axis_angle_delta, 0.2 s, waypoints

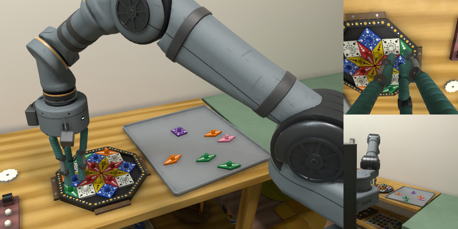R 577 342 57, 0 1 -100, -64 77 0, 22. Base. Camera -10 365 535, 79 -37 -49, -41 -91 3

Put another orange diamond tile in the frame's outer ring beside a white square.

position: 0.2 -3.3 0.8; rotation: -0.01 0.07 -1.00 7.0
